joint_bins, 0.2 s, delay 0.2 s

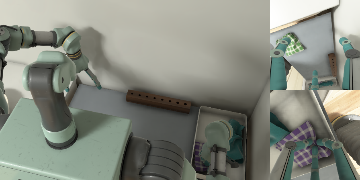R joints 2 29 1 104 77 -135 -64, 360 -393 27, -1 -6 -100, -50 87 -4, 13, tips 0 -17 145, 13 6 144, -12 7 144. L joints 87 33 -113 80 -101 70 37, 562 194 160, 1 -14 -99, 98 21 -2, 142, tips 0 81 147, 70 -40 146, -70 -40 147. Torso joints 511. Camera -302 -239 1205, 63 15 -76, 24 -97 0

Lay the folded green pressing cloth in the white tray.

128 128 128 128 128 128 128 56 128 128 128 128 128 128 129 127 128 128 128 128 128 128 128 128 255 128 128 128 128 128 128 128 128 128 128
